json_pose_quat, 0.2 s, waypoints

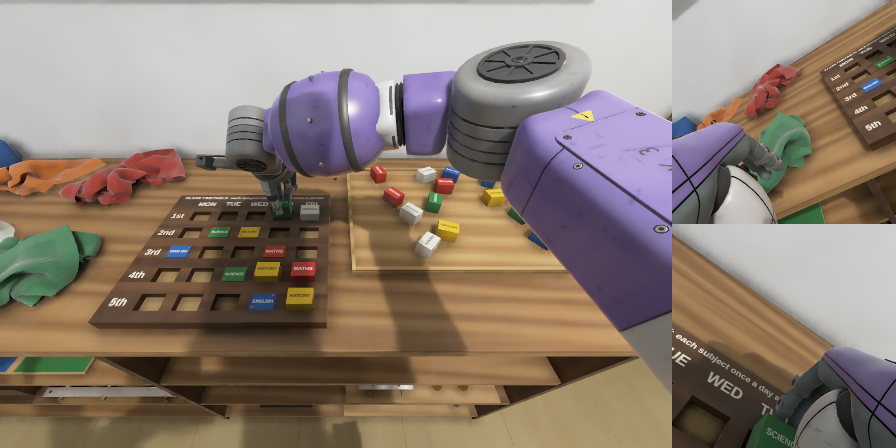R 630 32 862, 0 0 -100, 97 -23 0, 25, tips 15 25 124, 23 64 126, 6 66 125, -10 42 56. L 300 474 993, 0 0 -100, -100 0 0, 96, tips 15 12 123, 21 -106 124, 4 -106 125, -13 -107 122. Base. Head -10 44. Camera 194 -15 1208, 70 -13 -70, -18 -98 0
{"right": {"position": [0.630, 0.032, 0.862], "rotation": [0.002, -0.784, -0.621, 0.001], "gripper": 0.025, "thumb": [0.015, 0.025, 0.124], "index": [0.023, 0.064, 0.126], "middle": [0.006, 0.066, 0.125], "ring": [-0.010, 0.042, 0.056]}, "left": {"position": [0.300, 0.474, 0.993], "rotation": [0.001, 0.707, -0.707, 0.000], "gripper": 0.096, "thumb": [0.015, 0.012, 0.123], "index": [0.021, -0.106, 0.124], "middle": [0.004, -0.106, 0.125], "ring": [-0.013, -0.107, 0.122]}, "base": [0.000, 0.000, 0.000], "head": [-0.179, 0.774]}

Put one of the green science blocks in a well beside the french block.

{"right": {"position": [0.630, 0.032, 0.859], "rotation": [0.004, -0.784, -0.621, -0.008], "gripper": 0.010, "thumb": [0.016, 0.040, 0.121], "index": [0.023, 0.056, 0.124], "middle": [0.006, 0.060, 0.123]}}
